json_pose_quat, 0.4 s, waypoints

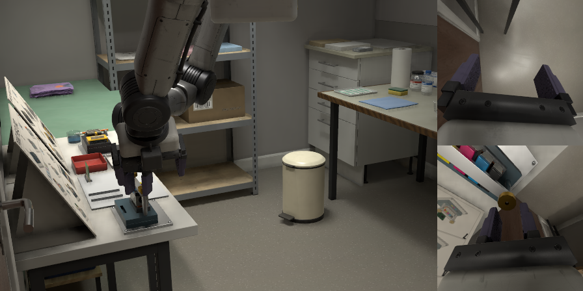R 283 82 112, 0 0 -100, -98 20 0, 33. L 182 396 275, 12 -54 -84, -96 -29 5, 94. Base. Camera -18 1306 601, 8 -95 -30, -100 -7 -4
{"right": {"position": [0.283, 0.082, 0.112], "rotation": [0.000, -0.634, 0.773, 0.002], "gripper": 0.033}, "left": {"position": [0.182, 0.396, 0.275], "rotation": [0.189, 0.774, -0.565, 0.216], "gripper": 0.094}, "base": [0.000, 0.000, 0.000]}

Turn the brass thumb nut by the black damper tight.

{"right": {"position": [0.276, 0.036, 0.112], "rotation": [-0.001, -0.634, 0.773, 0.002]}, "left": {"position": [0.182, 0.394, 0.274], "rotation": [0.190, 0.774, -0.564, 0.216]}}
